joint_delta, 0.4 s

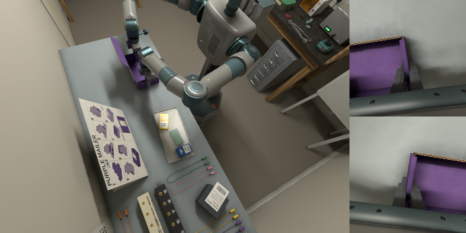R joints 95 48 -99 117 -90 84 -104, 533 -236 15, 1 0 -100, 11 99 0, 9. L joints 97 14 -100 100 -85 81 -102, 559 -13 26, 1 1 -100, 12 99 1, 10. Torso joints 590. Base. Camera 815 545 960, -28 -27 -92, -85 52 11

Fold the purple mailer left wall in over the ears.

R495499497498496497497499 L485498492494492492496514 T498 B500500500
